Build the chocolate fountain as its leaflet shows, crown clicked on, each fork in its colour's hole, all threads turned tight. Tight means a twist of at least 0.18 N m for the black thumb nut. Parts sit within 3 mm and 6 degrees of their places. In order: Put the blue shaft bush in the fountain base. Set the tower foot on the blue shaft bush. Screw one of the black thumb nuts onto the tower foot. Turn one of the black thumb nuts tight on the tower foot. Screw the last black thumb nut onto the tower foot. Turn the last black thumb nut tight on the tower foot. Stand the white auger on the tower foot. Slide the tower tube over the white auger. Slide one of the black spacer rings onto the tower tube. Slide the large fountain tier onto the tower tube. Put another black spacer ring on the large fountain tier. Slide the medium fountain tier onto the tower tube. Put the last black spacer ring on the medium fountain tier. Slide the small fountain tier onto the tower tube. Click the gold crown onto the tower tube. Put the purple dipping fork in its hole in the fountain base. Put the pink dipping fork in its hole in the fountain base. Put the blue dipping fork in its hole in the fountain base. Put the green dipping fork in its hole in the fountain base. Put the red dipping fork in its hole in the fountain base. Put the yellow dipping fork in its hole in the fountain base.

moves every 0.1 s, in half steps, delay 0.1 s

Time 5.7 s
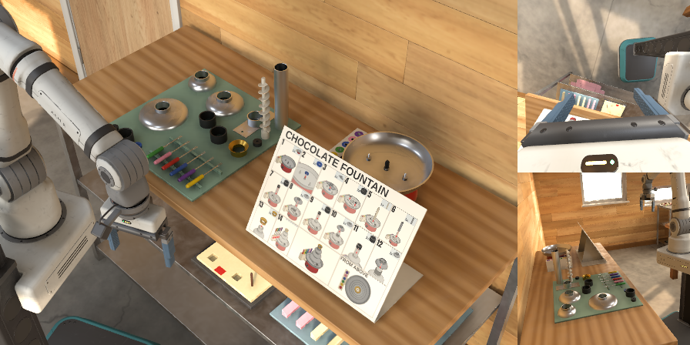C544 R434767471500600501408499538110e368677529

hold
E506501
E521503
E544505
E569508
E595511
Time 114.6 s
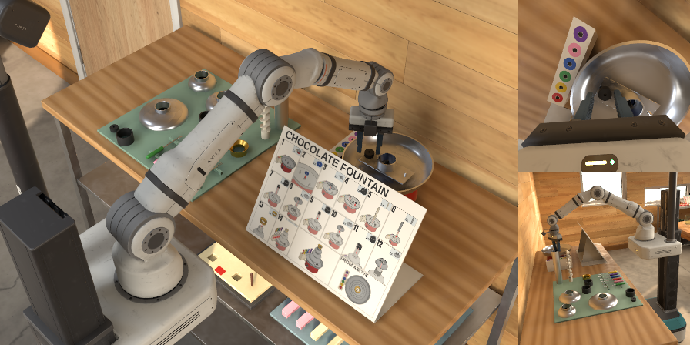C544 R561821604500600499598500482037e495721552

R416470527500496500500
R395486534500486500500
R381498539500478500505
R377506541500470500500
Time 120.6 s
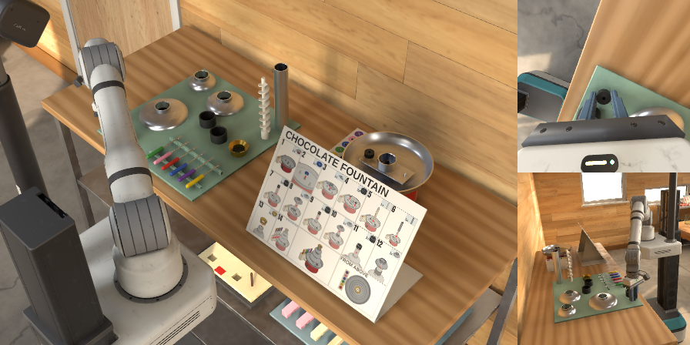C544 R379845663500600501525500597026e402736587

R540442486499498501500
R562438478497494500500
R588442469499486499500
R605452464500474500500
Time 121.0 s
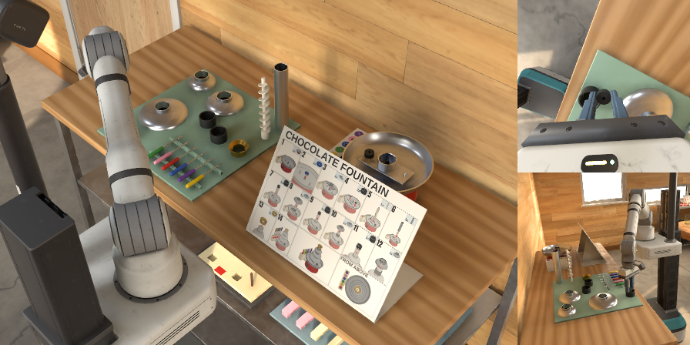C544 R387833660499600500523500597026e407725583

R612462459500460500500
R616470458499450499500
R616476458500444497500
R617478456500440497500
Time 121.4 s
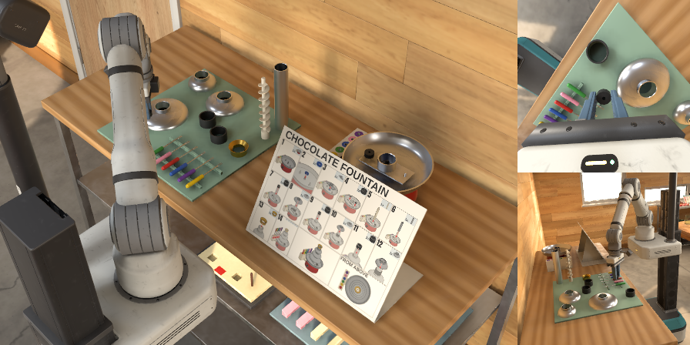C544 R411825652499600500495500600026e420712576

R619480458499438499500
R619482458499438499500
R619482458500440497500
R618482456500440497500
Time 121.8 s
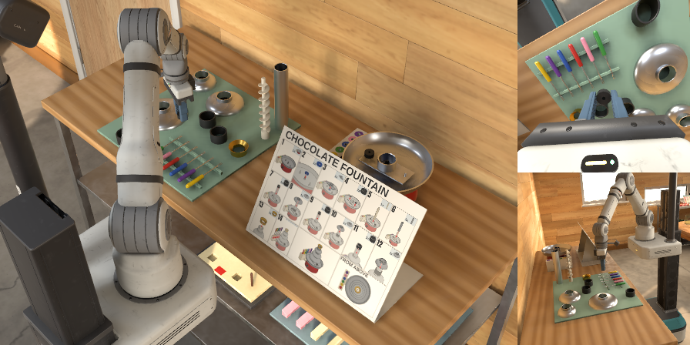C544 R437820643499600500451499587026e433704570

R618482456499438499500
R619484458499438499500
R619484455499440499500
R619484455499440499500
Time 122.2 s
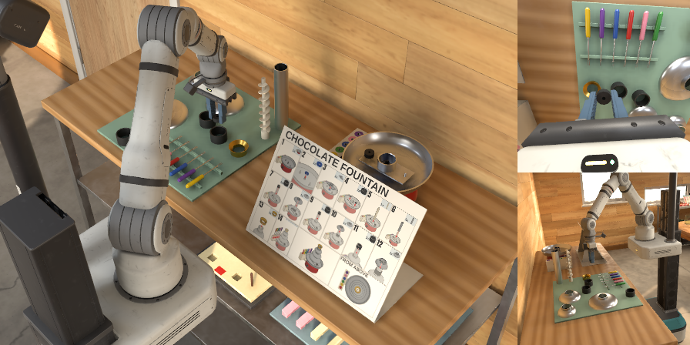C544 R463817633499600500417499556026e445700563

R618484456500438497500
R618484456501438499500
R618486454500440500500
R618488454499440499500
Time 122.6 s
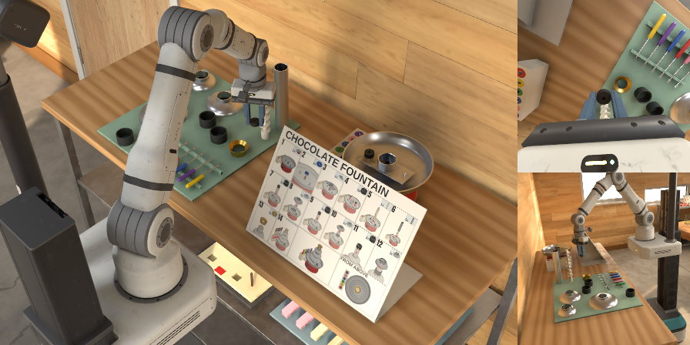C544 R489813624499600501401499514026e457698557

R618490454500438497500
R616490449500438497500
R618492448499438499500
R615494448499438499500
